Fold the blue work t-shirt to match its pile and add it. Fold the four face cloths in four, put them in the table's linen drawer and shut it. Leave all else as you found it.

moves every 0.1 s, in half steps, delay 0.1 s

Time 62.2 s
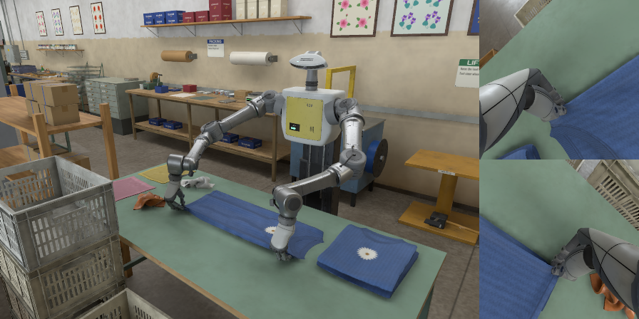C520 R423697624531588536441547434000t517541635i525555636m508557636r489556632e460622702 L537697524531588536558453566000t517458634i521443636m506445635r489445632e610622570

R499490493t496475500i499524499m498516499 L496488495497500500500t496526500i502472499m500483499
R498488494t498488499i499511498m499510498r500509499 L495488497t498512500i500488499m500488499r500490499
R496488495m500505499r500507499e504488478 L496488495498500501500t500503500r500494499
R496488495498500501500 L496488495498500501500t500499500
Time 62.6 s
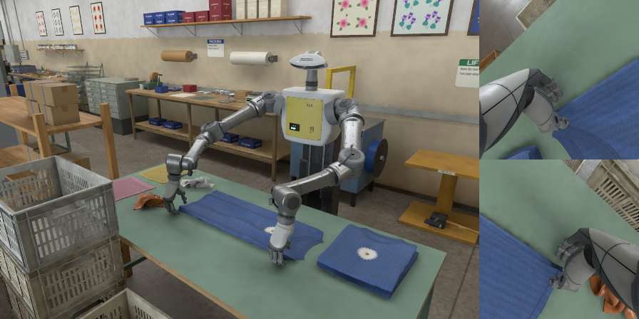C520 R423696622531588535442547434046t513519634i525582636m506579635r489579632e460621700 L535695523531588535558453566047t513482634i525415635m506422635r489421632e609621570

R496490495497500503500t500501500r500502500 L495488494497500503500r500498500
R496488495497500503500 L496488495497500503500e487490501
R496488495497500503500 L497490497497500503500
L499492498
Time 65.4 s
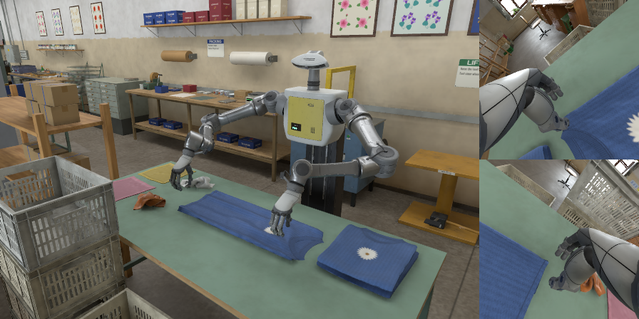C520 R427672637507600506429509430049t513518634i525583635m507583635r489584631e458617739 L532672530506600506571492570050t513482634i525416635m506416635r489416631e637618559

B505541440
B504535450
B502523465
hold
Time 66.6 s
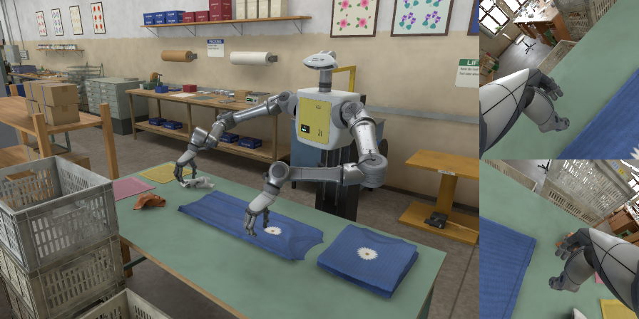C520 R428672656508600505417509445049t513518634i525583635m507583635r489584631e479618752 L512672532507600505583492555050t513482634i525416635m506416635r489416631e619618541

R503478446493476522500e492496476
R508466421488466528500e490492469 L502498501
R519456397487454537500e489492459
R534446378486442546500e489492452
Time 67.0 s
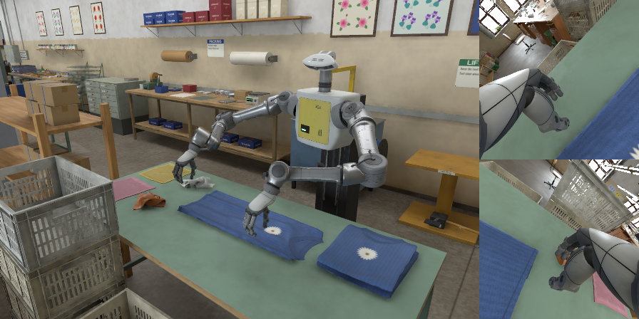C520 R428668646494600500427496432049t513518634i525583635m507583635r489584631e477617748 L512672532507600505583492555050t513482634i525416635m506416635r489416631e619618540

R554434360485430555500e488488443
R584428347483420561500e488488436
R621426343482408565500e488482432
R659426347482396573500e489476427
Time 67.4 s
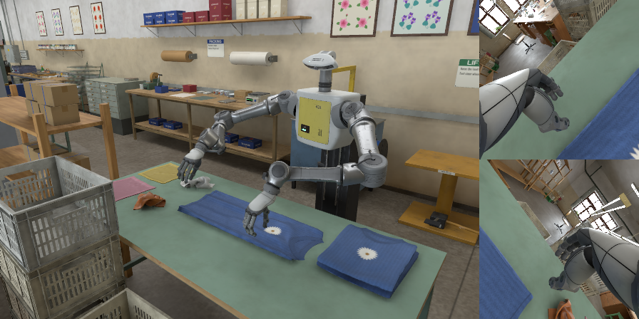C520 R434658621467593485463472411049t513518634i525583635m507583635r489584631e475614737 L512672532507600505583492555050t513482634i525416635m506416635r489416631e619618541

R699430359483386578500e490470421
R731436379483380583500e492462415
R754436403480374583500
R762442433482370584500
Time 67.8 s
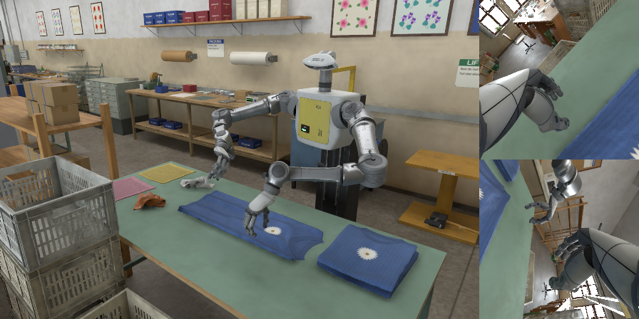C520 R473641586452561437558469425049t513518634i525583635m507583635r489584631e473607722 L512672532507600505583492555050t513482634i525416635m506416635r489416631e619618541

R755456469483368585500e508426387
R738480509487366588500e518420384
R703516546494368588500e527418388
R660544574501370588500e537410392
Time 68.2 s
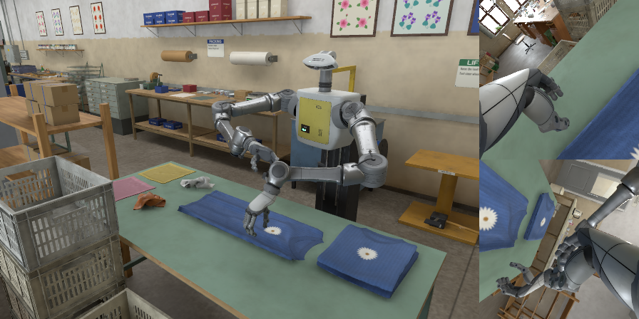C520 R526631576498534406598518505049t513518634i525583635m507583635r489584631e474593701 L512672532507600505583492555050t513482634i525416635m506416635r489416631e619618541

R604562592508376588500e544412399
R551570600517384586500e550416408
R500560597522396585500e557414415
R461548590529406582500e558422425
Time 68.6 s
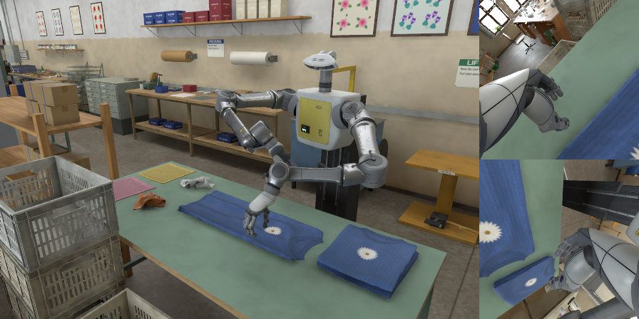C520 R552643594548553430536562570049t513518634i525583635m507583635r489584631e482574682 L512672532507600505583492555050t513482634i525416635m506416635r489416631e619618541

R432528575531418579500e560430432
R418508561533430576500e564432437
R415490547533444568500e560442447
R419476534531456562500e554454456
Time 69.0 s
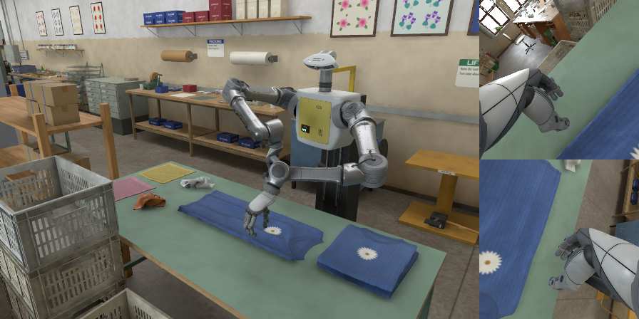C520 R540652611539588471458544579049t513518634i525583635m507583635r489584631e493559669 L512672532507600505583492555050t513482634i525416635m506416635r489416631e619618541

R428470524526466551500e548462465
R443468517521474541500e541470472
R459472511516482530500e531478480
R476480508510490521500e520492485
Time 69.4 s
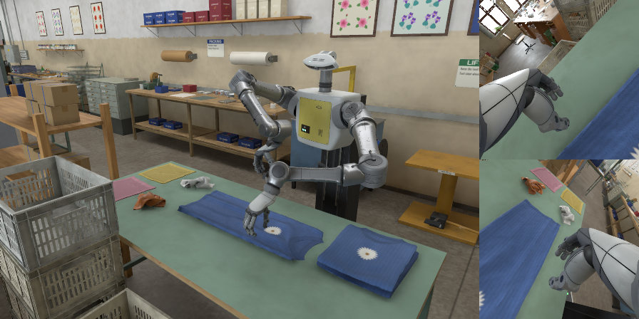C520 R524647617509599495428510569049t513518634i525583635m507583635r489584631e502550663 L512672532507600505583492555050t513482634i525416635m506416635r489416631e619618541

hold
hold
hold
hold
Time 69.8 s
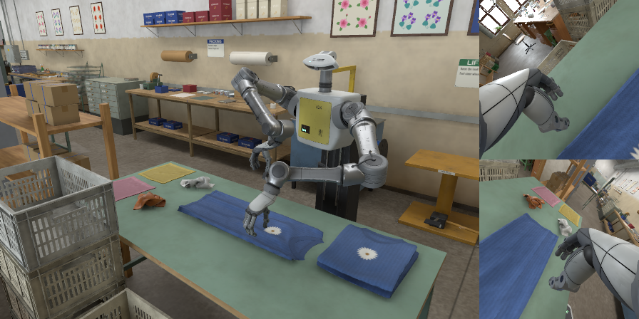C520 R520645618500600500425500566049t513518634i525583635m507583635r489584631e504548661 L512672532507600505583492555050t513482634i525416635m506416635r489416631e619618541

hold
R499498504
hold
R499500504
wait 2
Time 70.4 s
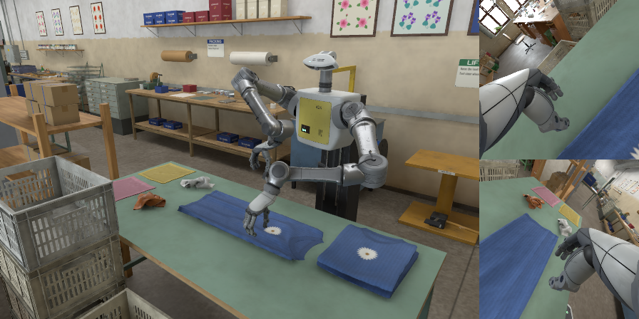C520 R520645618500600500425500566049t513518634i525583635m507583635r489584631e504548661 L512672532507600505583492555050t513482634i525416635m506416635r489416631e619618541

L498496506500502500500
L498494511500506500500
L492490519499512502500
L488486525499518502500
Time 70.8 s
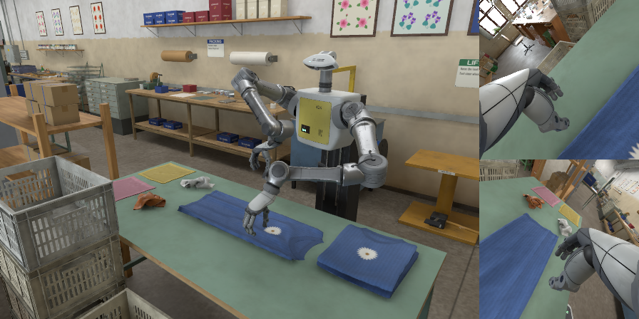C520 R520645618500600500425500566049t513518634i525583635m507583635r489584631e504548661 L511672533507600505584492553050t513482634i525416635m506416635r489416631e619618540

L482482534499526502500
L476478542499532502500
L475476548498536503500
L473474551499538504500
